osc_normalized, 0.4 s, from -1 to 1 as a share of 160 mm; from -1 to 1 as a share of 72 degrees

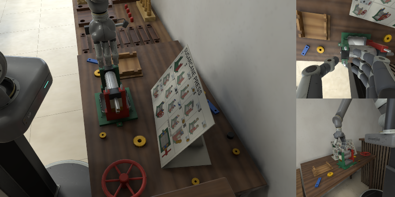R 290 369 229, 1 -3 -100, 35 -94 3, 40, tips 0 -32 175, 30 30 178, 0 31 178, -30 30 178. Base. Camera 532 -427 845, -6 68 -73, 100 9 0

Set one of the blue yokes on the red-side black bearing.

[0.004, 0.016, 0.118, 0.000, 0.000, 0.000, 0.47, 0.000, 0.000, 0.000, 0.000, 0.000, 0.000, 0.000, 0.000, 0.000, 0.000, 0.000, 0.000, 0.000, 0.000, 0.000]
